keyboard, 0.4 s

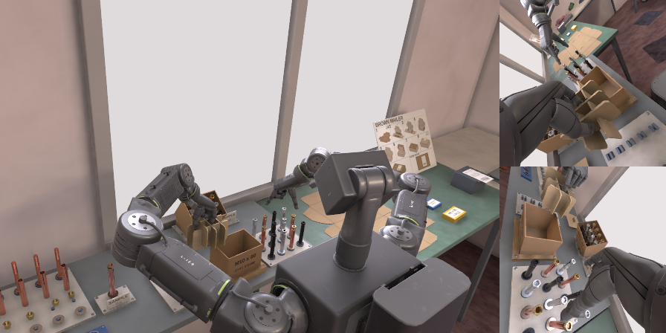R 167 781 1230, 0 100 0, -99 0 13, 60, tips 13 -11 103, 13 88 104, 5 37 62, -9 34 56, -18 33 50. L -79 768 1064, -6 100 -5, -79 -8 -61, 18, tips 13 -18 105, 13 -60 105, 6 -38 53, -8 -36 47, -18 -35 43. Base. Camera 952, 4 46 88, 100 -8 0

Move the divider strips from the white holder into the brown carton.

L> d59 f3 w15 x16
